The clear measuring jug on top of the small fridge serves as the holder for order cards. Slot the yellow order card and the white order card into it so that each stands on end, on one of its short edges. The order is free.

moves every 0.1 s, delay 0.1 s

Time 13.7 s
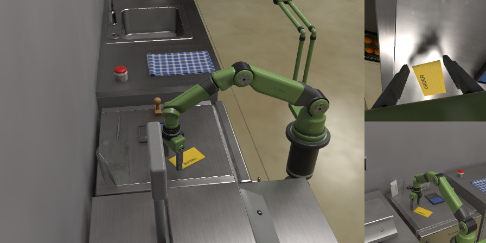C537 R489766541500600500441500581082

hold
hold
R500505500
R501509501500499500500
R501512501
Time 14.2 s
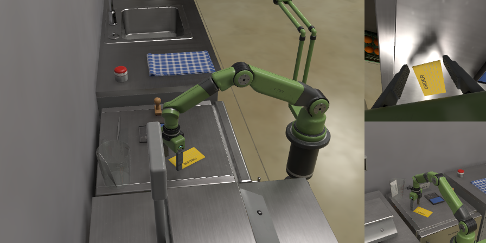C537 R489767541500600500441500581082

R500510500
R500506500
R500503500
R500502500
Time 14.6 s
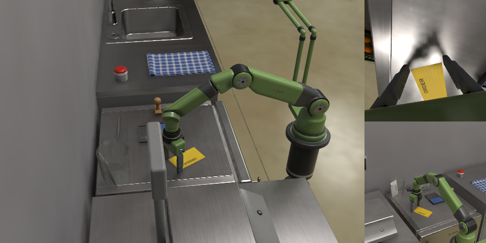C537 R490770541500600500441500580082

hold
R500502500500500500491
hold
hold
hold
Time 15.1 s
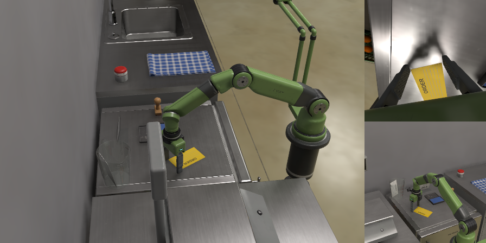C537 R490770541500600500440500580076

hold
hold
R499494499498500502500
R497486498497500505500
R494471497494500510500
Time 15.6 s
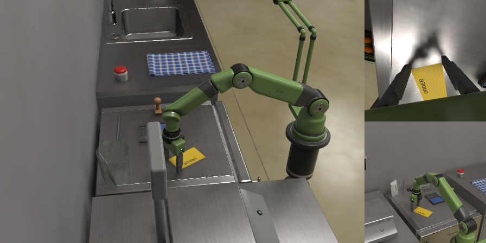C537 R489768541497600498440500580076

R492460496491501513500
R490450495488501515500
R488447494488500516500
R485447492488500516500
